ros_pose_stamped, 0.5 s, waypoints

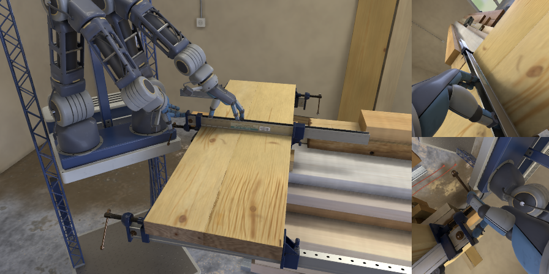R 451 174 1188, 16 91 -37, -90 -2 -43, 0, tips 72 60 67, 17 31 92, 3 104 102, -12 102 97. L 549 266 1183, 1 2 -100, -67 -75 -2, 80, tips 13 7 104, 18 -85 105, 3 -86 106, -11 -86 102. Camera 1314 -235 1635, -76 43 -49, 50 87 -1
right_pose: {position: {x: 0.4514, y: 0.1743, z: 1.1881}, orientation: {x: -0.671, y: 0.487, z: 0.248, w: 0.501}}
right_gripper: {position: 0.0000}
right_thumb: {thumb_x: 0.0719, thumb_y: 0.0595, thumb_z: 0.0665}
right_index: {index_x: 0.0167, index_y: 0.0309, index_z: 0.0924}
right_middle: {middle_x: 0.0032, middle_y: 0.1041, middle_z: 0.1022}
right_ring: {ring_x: -0.0116, ring_y: 0.1017, ring_z: 0.0973}
left_pose: {position: {x: 0.5485, y: 0.2657, z: 1.1827}, orientation: {x: -0.934, y: 0.356, z: -0.003, w: 0.011}}
left_gripper: {position: 0.0804}
left_thumb: {thumb_x: 0.0132, thumb_y: 0.0074, thumb_z: 0.1036}
left_index: {index_x: 0.0179, index_y: -0.0853, index_z: 0.1055}
left_middle: {middle_x: 0.0031, middle_y: -0.0860, middle_z: 0.1055}
left_ring: {ring_x: -0.0108, ring_y: -0.0862, ring_z: 0.1024}

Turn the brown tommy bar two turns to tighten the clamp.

right_pose: {position: {x: 0.4508, y: 0.1748, z: 1.1882}, orientation: {x: -0.671, y: 0.487, z: 0.248, w: 0.501}}
right_thumb: {thumb_x: 0.0727, thumb_y: 0.0587, thumb_z: 0.0666}
right_index: {index_x: 0.0174, index_y: 0.0355, index_z: 0.0986}
right_middle: {middle_x: 0.0032, middle_y: 0.1041, middle_z: 0.1023}
right_ring: {ring_x: -0.0116, ring_y: 0.1019, ring_z: 0.0972}
left_pose: {position: {x: 0.5485, y: 0.2657, z: 1.1707}, orientation: {x: -0.933, y: 0.361, z: -0.003, w: 0.005}}
left_gripper: {position: 0.0767}
left_thumb: {thumb_x: 0.0124, thumb_y: 0.0039, thumb_z: 0.1040}
left_index: {index_x: 0.0184, index_y: -0.0883, index_z: 0.1038}
left_middle: {middle_x: 0.0032, middle_y: -0.0861, middle_z: 0.1055}
left_ring: {ring_x: -0.0108, ring_y: -0.0864, ring_z: 0.1024}
